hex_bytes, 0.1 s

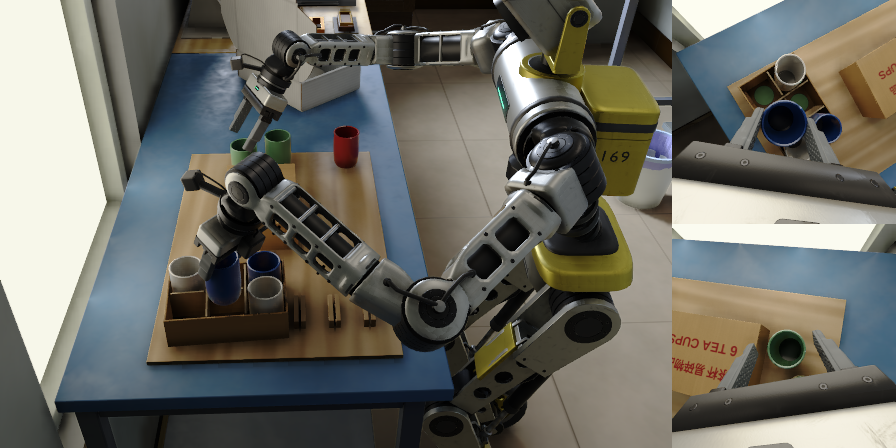R -188 747 1279, -50 83 -24, -43 0 90, 77. L -169 705 822, -32 91 27, 63 -1 78, 56. Base. Camera 860, 1 61 79, 100 -1 0

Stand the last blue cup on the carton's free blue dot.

7DA7FE8328008008004CB7C580089A80080080087F800800800
